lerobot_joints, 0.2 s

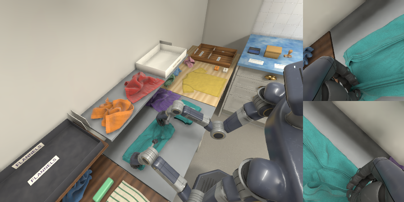R joints -25 40 7 78 -13 -86 12, 582 -34 97, -8 -1 -100, 99 7 -8, 0, tips 16 45 122, 21 57 126, 4 54 124, -12 51 122, -28 53 109. L joints 31 34 -35 84 14 -81 11, 573 257 57, -9 -1 -100, -99 -9 9, 0, tips 16 -44 122, 21 -58 125, 4 -56 124, -12 -52 122, -28 -54 110. Torso joints 580. Base. Camera 250 497 978, 43 -56 -71, -84 -54 -8
{"right_j1.pos": -25.3, "right_j2.pos": 39.8, "right_j3.pos": 6.8, "right_j4.pos": 78.1, "right_j5.pos": -12.6, "right_j6.pos": -86.0, "right_j7.pos": 12.3, "right_grip.pos": 0, "right_thumb_x.pos": 16.2, "right_thumb_y.pos": 44.8, "right_thumb_z.pos": 122.0, "right_index_x.pos": 21.1, "right_index_y.pos": 57.4, "right_index_z.pos": 125.5, "right_middle_x.pos": 3.7, "right_middle_y.pos": 53.7, "right_middle_z.pos": 123.7, "right_ring_x.pos": -12.5, "right_ring_y.pos": 51.4, "right_ring_z.pos": 121.9, "right_little_x.pos": -27.6, "right_little_y.pos": 53.0, "right_little_z.pos": 109.4, "left_j1.pos": 31.2, "left_j2.pos": 34.4, "left_j3.pos": -34.5, "left_j4.pos": 84.4, "left_j5.pos": 14.1, "left_j6.pos": -81.2, "left_j7.pos": 11.0, "left_grip.pos": 0, "left_thumb_x.pos": 16.4, "left_thumb_y.pos": -44.2, "left_thumb_z.pos": 122.2, "left_index_x.pos": 21.0, "left_index_y.pos": -58.2, "left_index_z.pos": 125.4, "left_middle_x.pos": 4.4, "left_middle_y.pos": -55.9, "left_middle_z.pos": 124.5, "left_ring_x.pos": -12.3, "left_ring_y.pos": -52.0, "left_ring_z.pos": 121.8, "left_little_x.pos": -28.1, "left_little_y.pos": -54.1, "left_little_z.pos": 109.5, "t1.pos": 579.9, "forward.pos": 0.0, "left.pos": 0.0, "turn_left.pos": 0.0}

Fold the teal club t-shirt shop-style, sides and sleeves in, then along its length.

{"right_j1.pos": -24.0, "right_j2.pos": 42.1, "right_j3.pos": 7.1, "right_j4.pos": 72.2, "right_j5.pos": -12.0, "right_j6.pos": -82.9, "right_j7.pos": 11.7, "right_grip.pos": 0, "right_thumb_x.pos": 17.3, "right_thumb_y.pos": 55.5, "right_thumb_z.pos": 117.8, "right_index_x.pos": 20.3, "right_index_y.pos": 46.5, "right_index_z.pos": 121.5, "right_middle_x.pos": 3.9, "right_middle_y.pos": 52.5, "right_middle_z.pos": 123.2, "right_ring_x.pos": -12.5, "right_ring_y.pos": 52.2, "right_ring_z.pos": 121.9, "right_little_x.pos": -27.5, "right_little_y.pos": 53.8, "right_little_z.pos": 109.4, "left_j1.pos": 29.9, "left_j2.pos": 36.4, "left_j3.pos": -34.1, "left_j4.pos": 81.3, "left_j5.pos": 14.9, "left_j6.pos": -81.2, "left_j7.pos": 11.3, "left_grip.pos": 0, "left_thumb_x.pos": 16.6, "left_thumb_y.pos": -55.2, "left_thumb_z.pos": 117.7, "left_index_x.pos": 20.3, "left_index_y.pos": -47.3, "left_index_z.pos": 121.5, "left_middle_x.pos": 4.6, "left_middle_y.pos": -52.9, "left_middle_z.pos": 123.2, "left_ring_x.pos": -12.3, "left_ring_y.pos": -52.0, "left_ring_z.pos": 121.8, "left_little_x.pos": -28.0, "left_little_y.pos": -54.1, "left_little_z.pos": 109.5, "t1.pos": 579.9, "forward.pos": 0.0, "left.pos": -0.1, "turn_left.pos": 0.0}
